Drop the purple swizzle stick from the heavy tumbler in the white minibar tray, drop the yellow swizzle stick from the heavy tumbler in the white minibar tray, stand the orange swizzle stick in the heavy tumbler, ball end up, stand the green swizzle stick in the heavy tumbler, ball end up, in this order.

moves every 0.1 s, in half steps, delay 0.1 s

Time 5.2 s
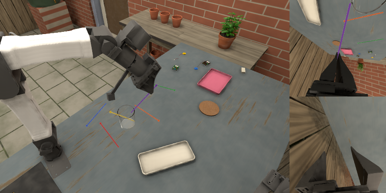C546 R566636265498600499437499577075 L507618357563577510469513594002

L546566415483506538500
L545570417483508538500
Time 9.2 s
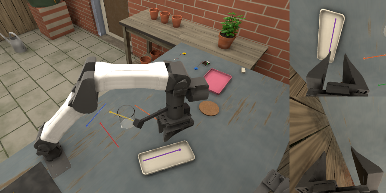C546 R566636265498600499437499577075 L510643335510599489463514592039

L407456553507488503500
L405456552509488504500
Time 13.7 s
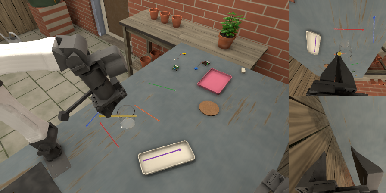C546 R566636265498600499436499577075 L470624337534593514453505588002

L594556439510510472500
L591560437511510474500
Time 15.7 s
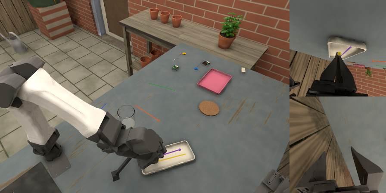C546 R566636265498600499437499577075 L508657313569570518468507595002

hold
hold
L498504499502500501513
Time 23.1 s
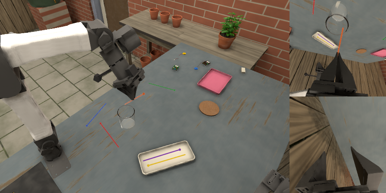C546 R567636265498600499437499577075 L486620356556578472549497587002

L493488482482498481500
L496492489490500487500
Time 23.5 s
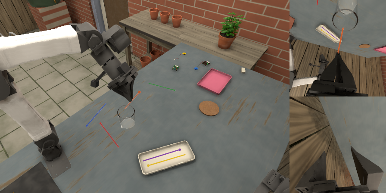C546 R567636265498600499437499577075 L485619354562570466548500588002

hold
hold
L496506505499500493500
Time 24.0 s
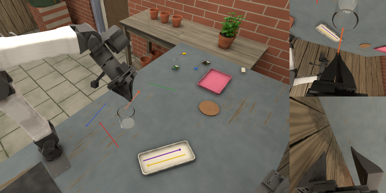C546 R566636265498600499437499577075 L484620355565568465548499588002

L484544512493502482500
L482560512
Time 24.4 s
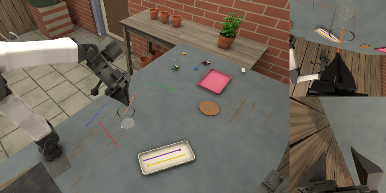C546 R566636265498600499437499577075 L481631357569562462549498587002

L486560507498500499500
L491544505
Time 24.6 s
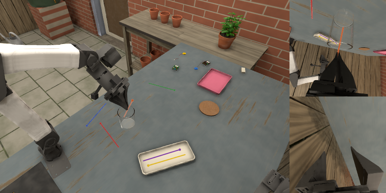C546 R567636265498600499437499577075 L479637358569561462549498587002

L494530504
hold
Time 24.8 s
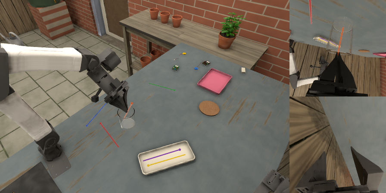C546 R566636265498600499437499577075 L478640358569561462549498587002

hold
L500504500
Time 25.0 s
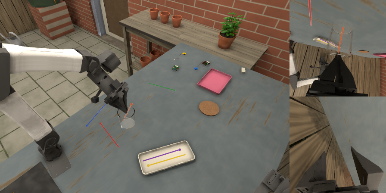C546 R566636265498600499437499577075 L478641358569561462549499587002

hold
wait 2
L500502500500500500522
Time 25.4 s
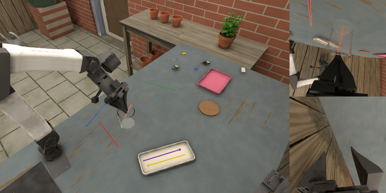C546 R566636265498600499437499577075 L478641358569561462549499587002

hold
hold
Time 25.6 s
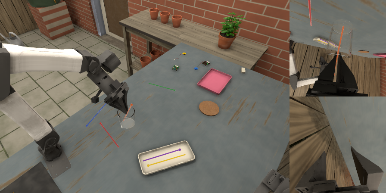C546 R566636265498600499437499577075 L478641358569562462549499587024

hold
hold
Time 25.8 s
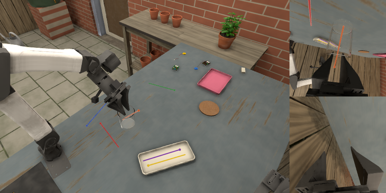C546 R566636265498600499437499577075 L478641358569561462549499587024

hold
L498488505
L493470510
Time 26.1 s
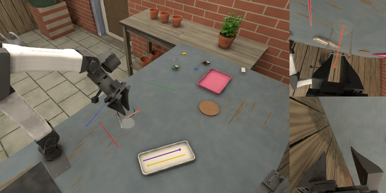C546 R566636265498600499437499577075 L478641358569561462549499587024

L491454520504500502500
L493450532507500505515
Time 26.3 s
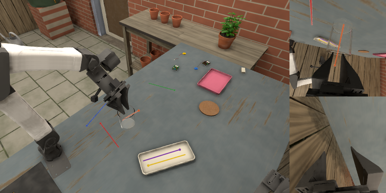C546 R566636265498600499437499577075 L477637359569562462549499587024

L510462546510498511500
L533482558515494520500
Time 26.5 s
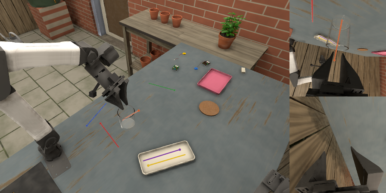C546 R566636265498600499437499577075 L477633362568563463549498587024

L556504572522492525500
L571518581526490525500
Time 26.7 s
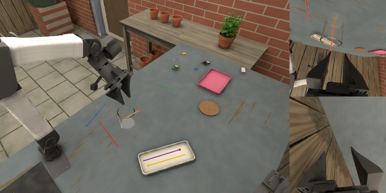C546 R566636265498600499437499577075 L481631369564571470547496588039

L577528584528490525500
L577534584528488525500
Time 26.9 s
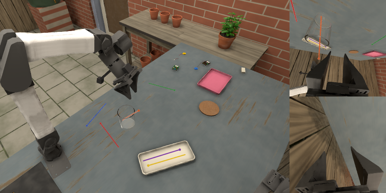C546 R567636265498600499437499577075 L488634378558578479544491589039

L578538582529488524500
L577542579530488522500
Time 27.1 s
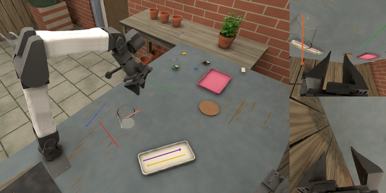C546 R567636265498600499437499577075 L496637386552585489542486590039

L576546581531488520500
L574548580529486519500
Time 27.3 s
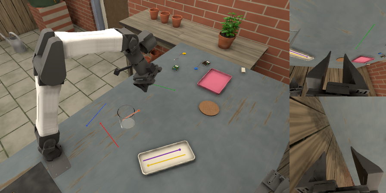C546 R566636265498600499437499577075 L503641394546589501539479590039

L569552576530486517500
L562552568526486516500
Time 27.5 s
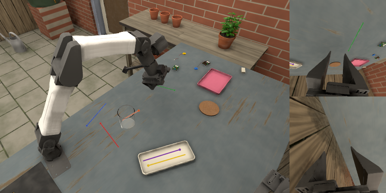C546 R566636265498600499437499577075 L511645403541590512536472589039

L547550553520488513500
L531540538515490511500
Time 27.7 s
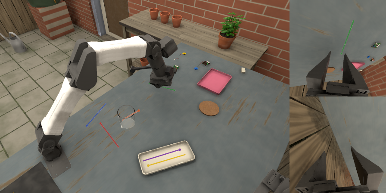C546 R566636265498600499437499577075 L517649410536590522533465587039

L510528517
L503514508502498505500
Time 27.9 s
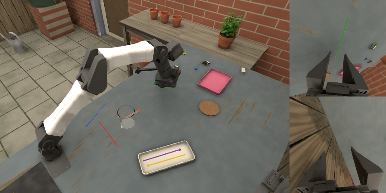C546 R567636265498600499437499577075 L519653413533590528532462587039

L501506498501500503500
hold
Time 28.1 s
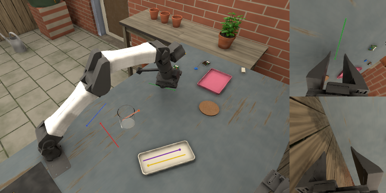C546 R566636265498600499437499577075 L520653414532590528532462587039

hold
hold
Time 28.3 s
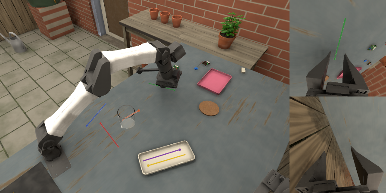C546 R567636265498600499437499577075 L520654414532590528532462587039

L504510502
L508518506502502501500
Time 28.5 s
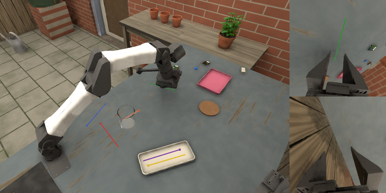C546 R566636265498600499437499577075 L519654414532590528532462587039

L511526509
L512530507500502500491
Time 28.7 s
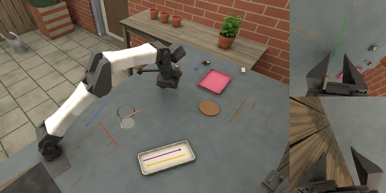C546 R566636265498600499437499577075 L520656415532590528532461586039

L510528507500502500500
L508522506502502501484
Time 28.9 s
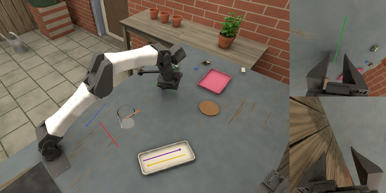C546 R567636265498600499437499577075 L521658415532590528533462586030

L506518507
L502518510500500500497
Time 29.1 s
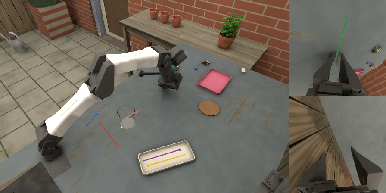C546 R566636265498600499437499577075 L522660416532590528533461586021

L506516507
L503518508500500500491
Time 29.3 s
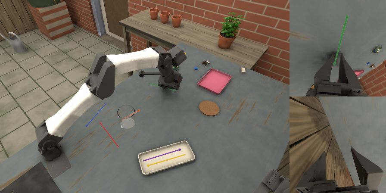C546 R566636265498600499437499577075 L522660416533590528533461586018

hold
L498516504499500502491
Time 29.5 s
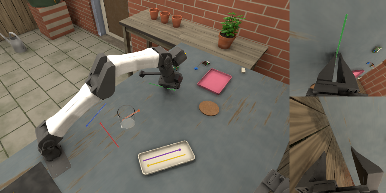C546 R566636265498600499437499577075 L522661417533590529533461586009

hold
hold
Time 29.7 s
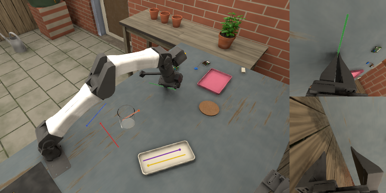C546 R566636265498600499437499577075 L522661417533590529533460586002

hold
L495502498498500499500
L492486494497500497500
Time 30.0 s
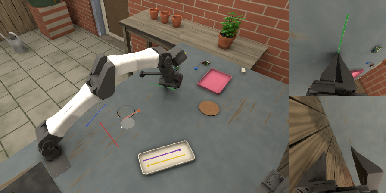C546 R566636265498600499437499577075 L522660417534590529532460586002

L483460484494500489500
L483432475492500479500
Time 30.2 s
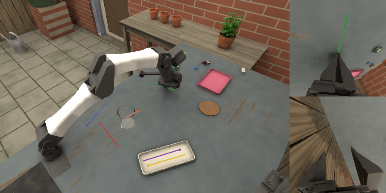C546 R567636265498600499437499577075 L521659415535590526532462587002

L480410461488500468500
L480404450484500462500
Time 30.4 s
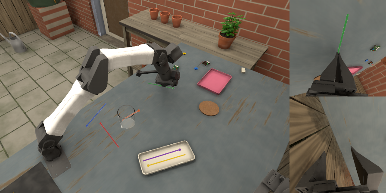C546 R567636265498600499437499577075 L519651411543588523529463588002

L470416439477502462500
L462428431477502464500
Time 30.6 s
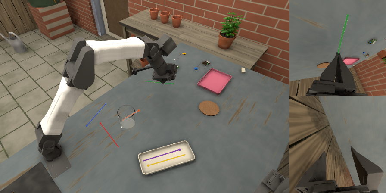C546 R566636265498600499437499577075 L517644407551584518525465590002

L454440425476504465500
L453444423476504465500
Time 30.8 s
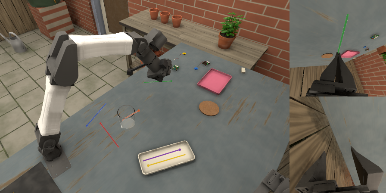C546 R567636265498600499437499577075 L512636398564576510522470593002

L449444421474502465500
L449442423476502465500
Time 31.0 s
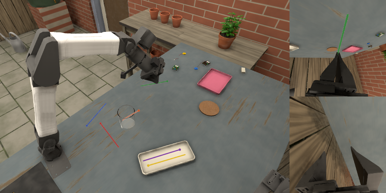C546 R567636265498600499437499577075 L507630391573569503520476595002

L447438422477502464500
L448440420477504464500
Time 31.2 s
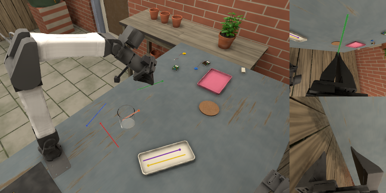C546 R566636265498600499437499577075 L502624383580560497518481597002

L445446415477504464500
L448454414477504464500
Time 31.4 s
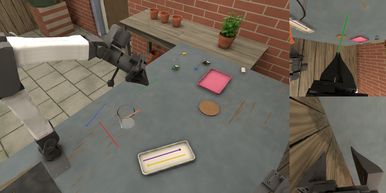C546 R567636265498600499437499577075 L497619375587549492517486598002

L449464412476502465500
L452472416477502468500
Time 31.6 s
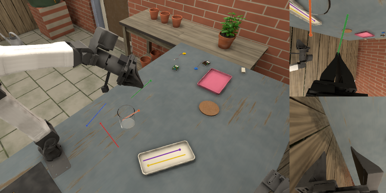C546 R566636265498600499437499577075 L492615366592537487516492598002

L459480430482504472500
L470488450487504479500
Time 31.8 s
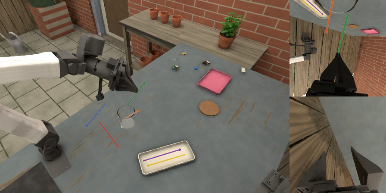C546 R566636265498600499437499577075 L488612359595527484517497598002

L482494470492502488500
L491496485
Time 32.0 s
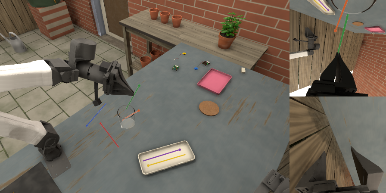C546 R566636265498600499437499577075 L486612355596522483518500598002

L498496495499500497500
hold
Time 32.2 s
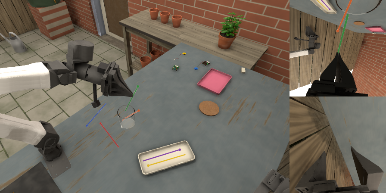C546 R566636265498600499437499577075 L486611354596521482518500598002

hold
hold
L494512499501500498500
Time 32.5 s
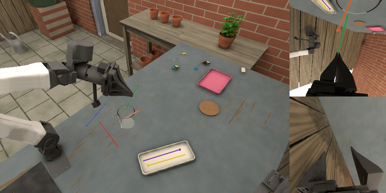C546 R566636265498600499437499577075 L486611355596521483518500598002

L489530500503502497500
L484554502
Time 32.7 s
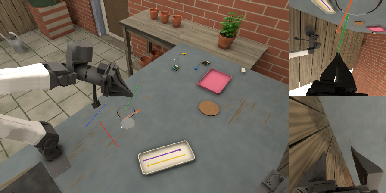C546 R566636265498600499437499577075 L485614355596521483518499598002

L483570504
L483576504502500501500
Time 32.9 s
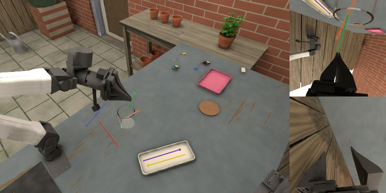C546 R566636265498600499437499577075 L483621355596521482518498598002

L483574504
L486558503
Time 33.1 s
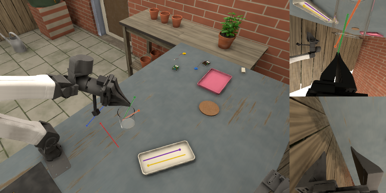C546 R566636265498600499437499577075 L481628355596521483518498598002

L489540500
L496520500
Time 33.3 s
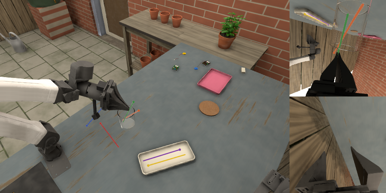C546 R567636265498600499437499577075 L480632355596521483518498598002

L497510501
hold
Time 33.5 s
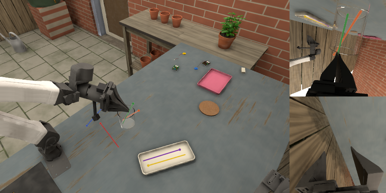C546 R566636265498600499437499577075 L480633355596521483518498598002

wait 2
L498502499500500500522
hold
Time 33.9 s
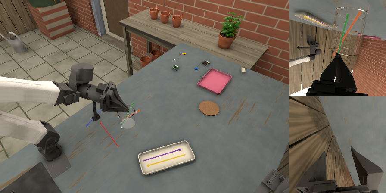C546 R566636265498600499437499577075 L480633355596521483518498598002

hold
hold
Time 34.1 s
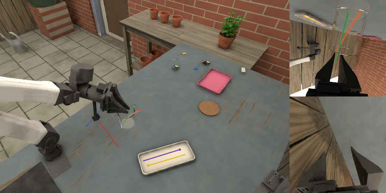C546 R566636265498600499437499577075 L480633355596521483518498598024

hold
hold
